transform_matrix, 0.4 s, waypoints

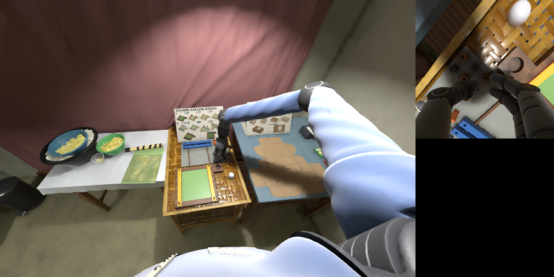R 775 -220 73, 0 0 -100, -63 78 0, 20, tips 0 -22 177, 15 21 178, -15 20 178. Base. Camera 139 -19 934, 69 -11 -72, -16 -99 0
matrix: -0.776 -0.631 -0.002 0.775 -0.631 0.776 0.002 -0.220 0.000 0.003 -1.000 0.073; gripper: 0.020; thumb: 0.000 -0.022 0.177; index: 0.015 0.021 0.178; middle: -0.015 0.020 0.178
base: 0.000 0.000 0.000

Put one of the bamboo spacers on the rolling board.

matrix: -0.771 -0.637 0.008 0.775 -0.637 0.771 -0.007 -0.221 -0.001 -0.010 -1.000 0.058
